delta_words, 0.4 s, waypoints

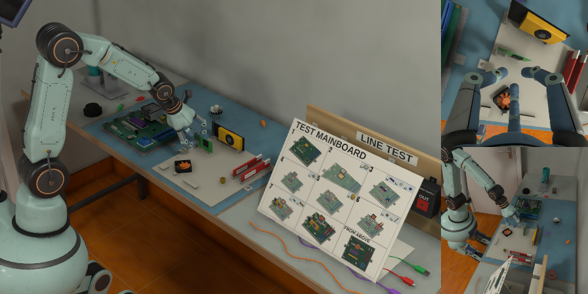R -90 1065 1723, 39 88 28, 60 -1 -80, 28, tips 0 -22 147, 19 11 146, -19 11 146. Base. Camera 1148, 0 54 84, 100 0 0

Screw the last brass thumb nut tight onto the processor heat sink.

R right 42 down 3 near 67 tipnear 16 ccw 24 tipleft 2 open 1t500500500i500500500m501499500 B500500500
